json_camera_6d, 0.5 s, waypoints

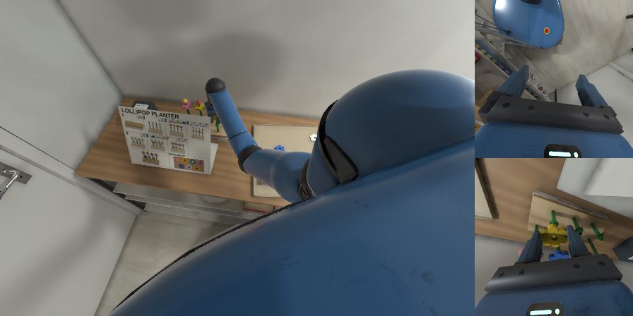R -101 -196 919, -8 31 95, -93 31 -18, 49. L -237 463 600, 0 50 87, -82 50 -29, 94. Base. Camera 864, 0 -50 -87
{"right": {"position": [-0.101, -0.196, 0.919], "rotation": [0.349, 0.898, -0.268, -0.934, 0.310, -0.179], "gripper": 0.049}, "left": {"position": [-0.237, 0.463, 0.600], "rotation": [0.575, 0.709, -0.408, -0.818, 0.499, -0.285], "gripper": 0.094}, "base": [0.000, 0.000, 0.000]}

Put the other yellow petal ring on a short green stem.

{"right": {"position": [-0.102, -0.183, 0.942], "rotation": [0.349, 0.898, -0.268, -0.934, 0.310, -0.179], "gripper": 0.040}, "left": {"position": [-0.237, 0.463, 0.600], "rotation": [0.575, 0.709, -0.408, -0.818, 0.499, -0.285], "gripper": 0.094}, "base": [0.000, 0.000, 0.000]}
